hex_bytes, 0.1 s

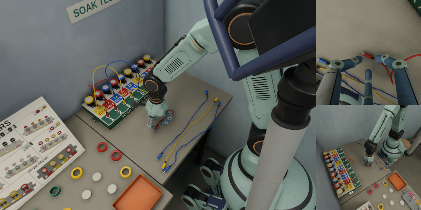R -23 738 531, -2 100 -2, 52 3 85, 36, tips 0 -25 147, 23 13 147, -23 13 147. Base. Camera 781, -2 76 65, 100 3 0

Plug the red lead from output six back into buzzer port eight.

8067F5833800800800BEE800800800800800800800800800800800800
